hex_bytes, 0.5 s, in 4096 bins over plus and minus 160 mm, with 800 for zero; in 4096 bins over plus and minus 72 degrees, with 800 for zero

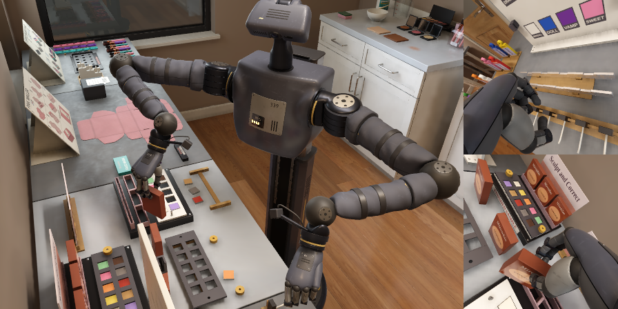R -245 852 1035, 0 100 1, -57 1 -82, 18, tips 15 29 124, 23 62 126, 6 62 125, -10 43 56, -22 42 51. L 158 855 646, 0 100 0, 41 0 91, 10, tips 17 -29 106, 17 -65 108, 6 -44 74, -10 -40 66, -22 -39 59. Base. Camera 1019, 1 56 83, 100 -1 0

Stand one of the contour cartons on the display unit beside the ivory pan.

5918598B78187CAB0FF75800800800800800800800800800800800800800800800800800800800800800E4E800800800800800800800800800800800800800800800800800800
